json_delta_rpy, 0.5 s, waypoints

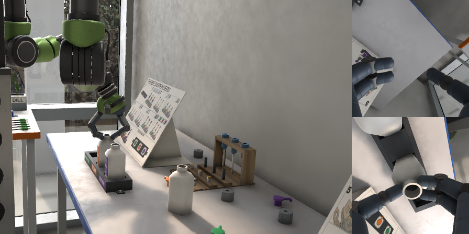R 274 -7 116, -7 6 -100, -82 56 10, 19, tips 0 -18 129, 12 18 131, -12 19 131. L 367 385 242, 0 0 -100, -34 94 0, 45, tips 0 32 130, 12 -31 131, -12 -31 131. Base. Camera -393 -1109 464, 64 74 -20, 76 -65 5

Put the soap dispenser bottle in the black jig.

{"right": {"position": {"x": 0.0, "y": 0.0, "z": 10.0}, "grip": 0.34, "thumb": {"thumb_x": 0.0, "thumb_y": -12.5, "thumb_z": -0.1}, "index": {"index_x": 0.0, "index_y": 11.8, "index_z": 0.0}, "middle": {"middle_x": 0.0, "middle_y": 10.7, "middle_z": 0.1}}, "left": {"position": {"x": -0.9, "y": -0.5, "z": 0.5}, "thumb": {"thumb_x": 0.0, "thumb_y": 0.1, "thumb_z": -0.4}, "index": {"index_x": 0.0, "index_y": 0.0, "index_z": -0.7}, "middle": {"middle_x": 0.0, "middle_y": 0.0, "middle_z": -0.7}}, "base": {"forward": -0.3, "left": 0.0, "turn_left": 0.0}}
